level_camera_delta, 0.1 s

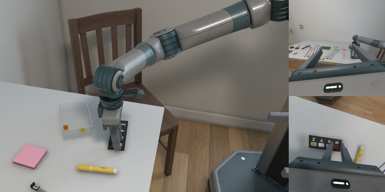R -42 758 696, 11 99 -1, -5 0 -100, 30. L 323 466 445, -100 7 6, 5 -18 98, 128. Camera 778, 4 62 78, 100 -6 0

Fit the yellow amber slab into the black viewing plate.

R498478501500501500500 L500500500500500500500
